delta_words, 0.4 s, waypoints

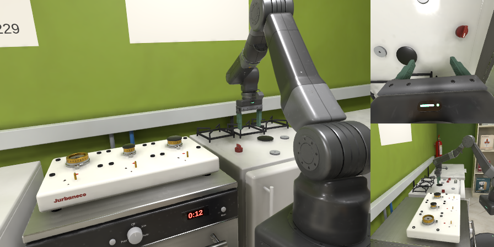R 277 276 1075, 0 100 -1, -93 0 -36, 92. Base. Camera 1215, -1 23 97, 100 7 0

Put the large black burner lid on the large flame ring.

R right 89 down 49 away 42 tipaway 1 B500500500
